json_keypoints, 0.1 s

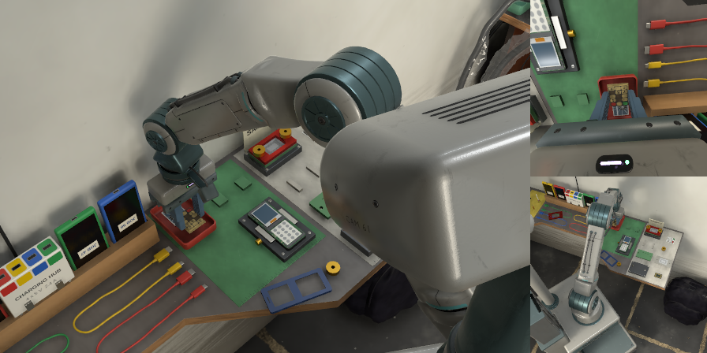R 476 368 46, 0 1 -100, -55 83 1, 33. Base. Camera -243 313 952, 65 -8 -75, -16 -99 -4
{"arm": {"points": [476.7, 366.7, 166.0, 490.9, 345.5, 45.8, 461.6, 389.8, 46.3]}, "base": [0.0, 0.0, 0.000]}

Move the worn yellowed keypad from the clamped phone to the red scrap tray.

{"arm": {"points": [476.9, 365.9, 163.9, 489.8, 346.7, 43.7, 463.1, 387.0, 44.1]}, "base": [0.1, 0.0, 0.000]}
